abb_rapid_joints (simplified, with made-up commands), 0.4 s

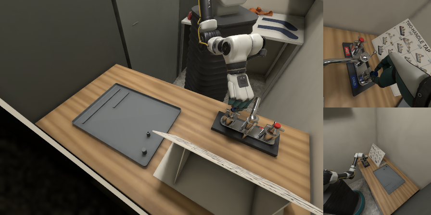R joints 30 1 87 0 -81 1, 591 -240 139, 0 0 -100, 100 -2 0, 7, tips 16 30 124, 16 59 125, 6 45 62, -10 43 56, -22 42 51. Torso joints 448. Base. Camera 893 -592 589, -64 12 -76, 23 97 -4
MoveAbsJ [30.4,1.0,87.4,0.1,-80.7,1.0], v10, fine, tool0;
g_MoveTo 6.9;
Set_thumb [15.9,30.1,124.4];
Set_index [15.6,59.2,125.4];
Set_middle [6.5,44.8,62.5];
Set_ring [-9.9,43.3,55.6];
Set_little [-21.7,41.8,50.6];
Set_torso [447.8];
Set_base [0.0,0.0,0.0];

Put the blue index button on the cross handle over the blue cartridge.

MoveAbsJ [30.4,0.8,86.6,-0.4,-80.1,1.5], v10, fine, tool0;
g_MoveTo 0.0;
Set_thumb [15.7,42.1,121.3];
Set_index [17.2,48.0,121.5];
Set_middle [6.4,44.9,62.5];
Set_ring [-10.2,42.7,55.6];
Set_little [-21.3,41.9,50.6];
Set_base [-0.1,-0.1,0.0];
